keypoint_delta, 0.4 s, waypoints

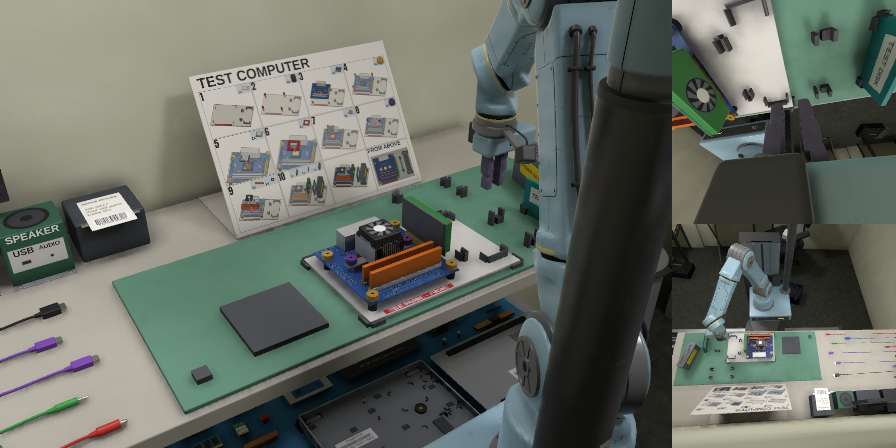R 245 499 993, 0 100 0, 85 0 53, 15. Base. Camera 625, -1 50 86, 100 2 0

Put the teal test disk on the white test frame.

R614521556501499501501499501 B500500500
